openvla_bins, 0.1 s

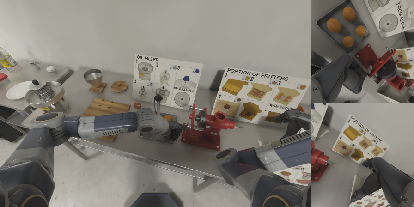R 477 104 507, 0 64 76, 42 -69 58, 96, tips 15 -12 123, 21 106 124, 4 106 125, -13 107 122, -28 104 102. L 141 119 600, 96 21 18, 24 -28 -93, 0, tips 21 -44 80, 19 -39 121, 6 -44 74, -10 -40 66, -22 -39 60. Base. Head 0 50. Camera 1526, 0 -64 -77

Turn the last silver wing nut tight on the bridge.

128 128 128 128 128 128 255 128 128 128 128 128 128 128 128 128 128 128 128 128 128 128 129 127 134 128 128 128 0 128 128 128 128 128 128 128 128 128 128 128 128 128 128 128 128 128 128 128 128
